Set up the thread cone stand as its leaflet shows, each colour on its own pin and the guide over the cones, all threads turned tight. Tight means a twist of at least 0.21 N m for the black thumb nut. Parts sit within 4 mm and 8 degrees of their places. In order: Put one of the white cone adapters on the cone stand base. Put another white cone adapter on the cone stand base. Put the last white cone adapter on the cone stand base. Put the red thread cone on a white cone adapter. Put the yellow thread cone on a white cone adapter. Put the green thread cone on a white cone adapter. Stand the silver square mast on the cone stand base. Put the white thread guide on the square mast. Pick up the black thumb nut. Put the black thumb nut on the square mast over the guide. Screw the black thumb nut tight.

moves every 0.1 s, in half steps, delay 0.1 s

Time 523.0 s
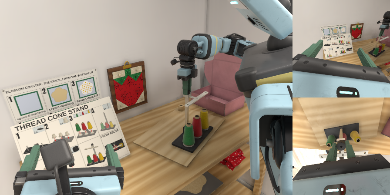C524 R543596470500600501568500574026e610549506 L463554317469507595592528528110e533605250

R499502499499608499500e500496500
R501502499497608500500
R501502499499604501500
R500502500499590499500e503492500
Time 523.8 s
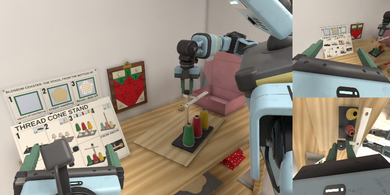C524 R542596470500600501591500458026e610546506 L463554317469507595592528528110e533605250

R500502500497500500518
hold
hold
R500500500500498500500
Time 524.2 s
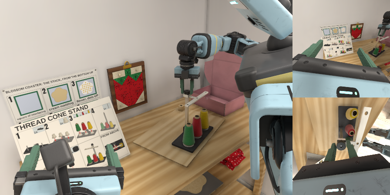C524 R543596470500600500591500458040e610547506 L463554317469507595592528528110e533605250

R500498500500492500500
R500498500500460500500
R500500500501424501500
R500500500501404501500
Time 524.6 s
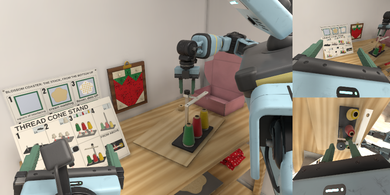C524 R543596470500600500595500470044e610547506 L463554317469507595592528528110e533605250

R500500500500396500500
R499500501499392501500e499498499
R500500500499390501500
R500500500500390500500
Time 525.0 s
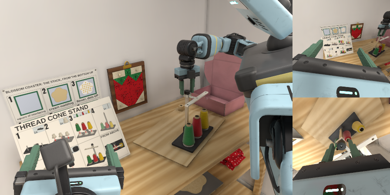C524 R542596470500600500589500545044e610548506 L463554317468507595592528528110e533605250

R500500500500390500500
R500500500500392500500
R500500500500392500500e500498500
R500500500499390501500
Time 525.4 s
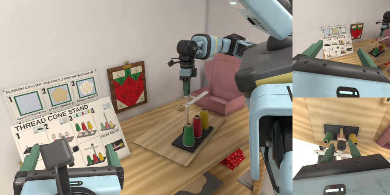C524 R542596470500600500528500596044e610550506 L463554317469507595592528528110e533605250

R500500500499390501500
R500500500501392501500
R500500500501390501500
R500500500500390500500e500500500
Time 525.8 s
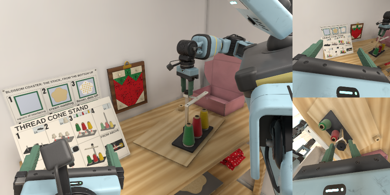C524 R543596470500600500449500586044e610550506 L463554318469507595592528528110e533605250

R500500500500392500500
R500500500499392501500
R500502500500390500500
R500500500500390500500e501500501
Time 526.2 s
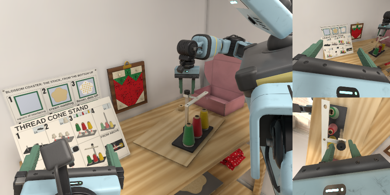C524 R542596470500600500402500520044e610551506 L463554317469507595592528528110e534604250

R500500500500390500500
R500498500500392500500
R500500500500392500500
R500500500500390500500e500500500
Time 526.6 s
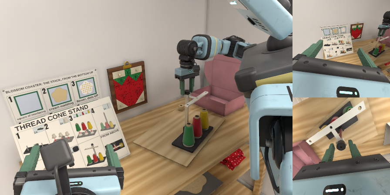C524 R543596470500600500419500442044e609552506 L463554317468507595592528528110e533605250

R500500500500392500500
R500500500500398500500
R500502500500410500500
R500500500500444500500
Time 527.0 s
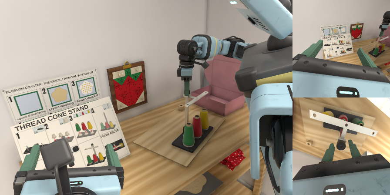C524 R543596470500600500485500401044e609553506 L463554317469507595592528528110e533605250

hold
R500500500500498500500
hold
R500500500500500500460
R500500500500500500460
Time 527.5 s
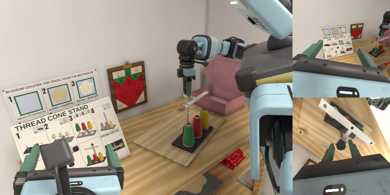C524 R542596470500600500510500400044e609553506 L463554317469507595592528528110e533605250

R500500500500500500460
R500500500500500500471
R500500500500508500500
R500500500500540500500e503490500
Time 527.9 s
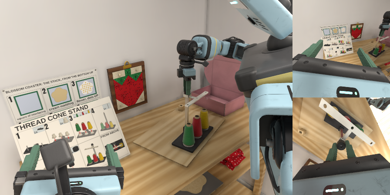C524 R542596470500600500510500400026e609553506 L463554317469507595592528528110e533605250

R500500500500574500500
R500500500500596500500
R500500500500606500500
R500500500500608500500
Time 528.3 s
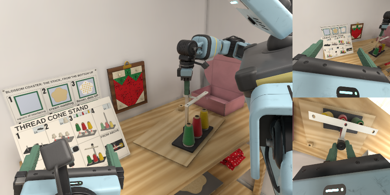C524 R542596470500600500463500407026e609552506 L463554317469507595592528528110e533605250

R500500500499608499500e499490499
R500500500499610499500
R501500499499610499500
R501500499499608499500
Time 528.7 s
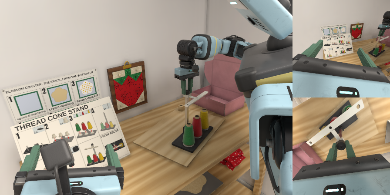C524 R542596470500600500407500464026e610551506 L463554317468507595592528528110e533605250

R501500499499608499500
R501500499499610499500e503492500
R501500499499610499500
R500500500499610499500
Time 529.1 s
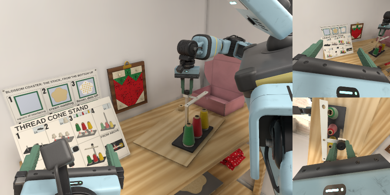C524 R542596470499600500410499544026e610551506 L463554318469507595592528528110e533605250

R500500500499610499500
R500500500499610499500e499492499
R500500497499608499500
R500500497499608499500
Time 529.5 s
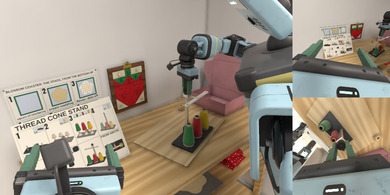C524 R542596470499600501472499596026e610550506 L463554318469507595592528528110e533605250

R501502499499610499500
R500502500497610500500e503496500
R500502500497610500500
R500502500497610500500
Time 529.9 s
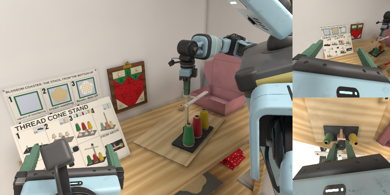C524 R543596470500600501551499586026e610549506 L463554317469507595592528528110e533605250

R499502499497608500500e503496500
R499502499499602499500
R500502500500592500500
R500502500500558500500
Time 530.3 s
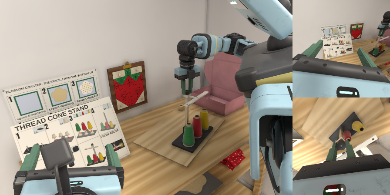C524 R542596470500600500597500525027e610548506 L463554317468507595592528528110e533605250

hold
hold
R500500500500502500500
R500500500500502500517
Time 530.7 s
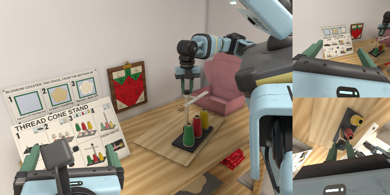C524 R543596470500600500600500500027e610548506 L463554317469507595592528528110e533605250

hold
hold
hold
hold
R500488500
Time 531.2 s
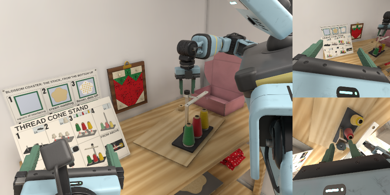C524 R543596470500600500600500499044e610548506 L463554317469507595592528528110e533605250

R500472500
R504448496
R514430489e504466496
R538434467
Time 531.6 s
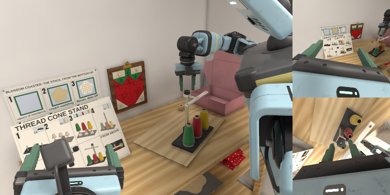C524 R543590469500600500600500499044e610546506 L463554318469507595592528528110e533605250

R561452445
R574474433
R576486432
R564496437
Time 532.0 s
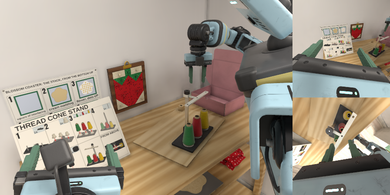C524 R554579459499600500600501499044e614540505 L463554317469507595592528528110e533605250

R547502448
R528504465e499486496
R513502482
R506500492
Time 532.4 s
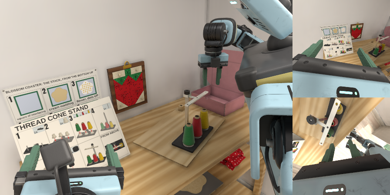C524 R565579448499600501600501499044e615538505 L463554317469507595592528528110e533605250

hold
hold
hold
hold
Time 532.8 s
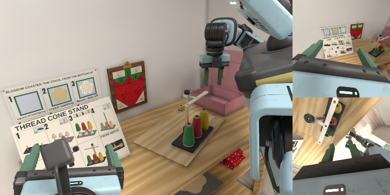C524 R566579447500600500600500499044e615537505 L463554317469507595592528528110e533605250

hold
hold
hold
hold
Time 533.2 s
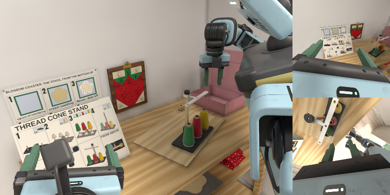C524 R566579447500600500600500499044e615537505 L463554317469507595592528528110e533605250

hold
hold
hold
hold
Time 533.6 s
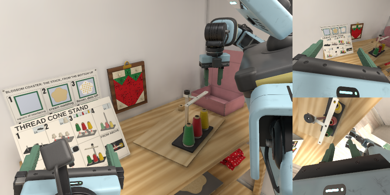C524 R566579447500600500600500499044e615537505 L463554317469507595592528528110e533605250

done
